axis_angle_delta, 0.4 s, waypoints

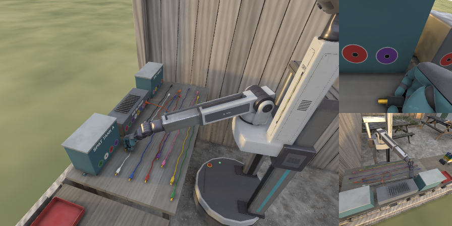R 791 254 -3, 18 37 -91, 83 -55 -7, 3, tips 18 31 105, 19 62 105, 7 36 86, -9 31 78, -18 32 70. Base. Camera 378 944 902, 15 -77 -62, -98 -21 2

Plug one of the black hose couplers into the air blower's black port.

position: 0.0 0.0 -0.1; rotation: -0.23 0.47 0.85 0.1; gripper: 0.0; thumb: 0.3 2.8 -1.8; index: 0.5 -2.5 -2.0; middle: 0.0 -0.3 -0.5; ring: 0.1 -0.1 -0.5; little: 0.2 -0.1 -0.5
base: 0.0 0.0 0.0
